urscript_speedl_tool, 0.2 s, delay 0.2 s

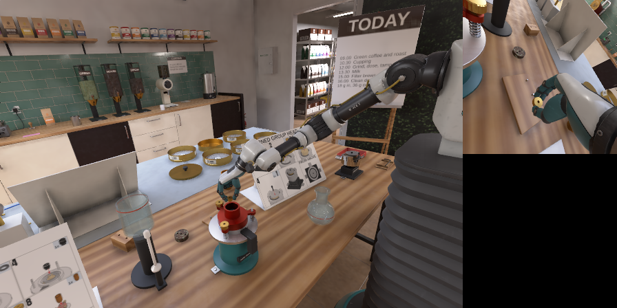R -42 493 750, 0 100 0, -100 0 4, 18, tips 15 31 124, 24 63 125, 6 64 125, -10 40 58, -21 40 53. Base. Camera 1380, -3 37 93, 100 7 0

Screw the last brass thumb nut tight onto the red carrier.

speedl(in_tool([0.074, -0.010, -0.074, -0.01, -0.01, -0.69]), a=5)
rq_move(247)
set_thumb([-0.002, 0.000, 0.005])
set_index([0.000, 0.000, 0.000])
set_middle([0.000, 0.000, 0.000])
set_ring([0.000, 0.005, -0.005])
set_little([-0.002, 0.005, -0.004])
set_base([0.000, 0.000, 0.00])
